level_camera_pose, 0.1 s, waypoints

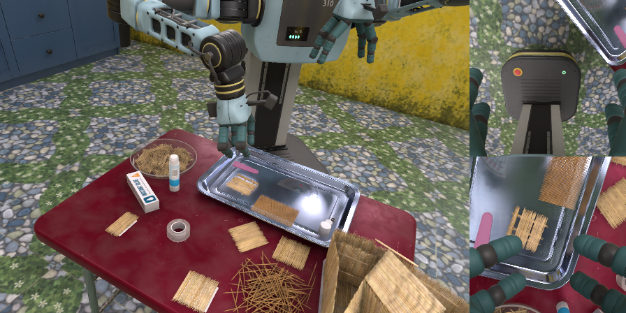R 52 401 602, 26 96 -11, -21 -6 -98, 38, tips 19 -27 111, 19 27 111, -19 27 111, -19 -27 111. L 274 219 775, 0 100 0, -95 0 -30, 112, tips 19 66 131, 19 -66 131, -19 -66 131, -19 66 131. Camera 514, 5 56 83, 100 -9 0
R513600400526596489479494402038t500500500i500500500m500500500r500500500 L569555444500600500405500470112t500500500i500500500m500500500r500500500

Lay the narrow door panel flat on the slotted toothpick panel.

R486595385518598497527492404031t500501498i500497498m500497499r500502498
